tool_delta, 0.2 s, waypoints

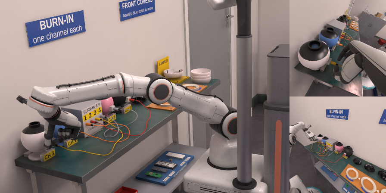R -387 670 1526, -26 95 15, 52 0 85, 12, tips 25 42 155, 25 88 157, 10 63 94, -14 61 83, -32 59 74. Base. Camera 1537, -2 31 95, 100 7 0

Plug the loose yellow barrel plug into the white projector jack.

R478506469501506496505t499497499i500504500m499499509r500497505l502498506 B500500500
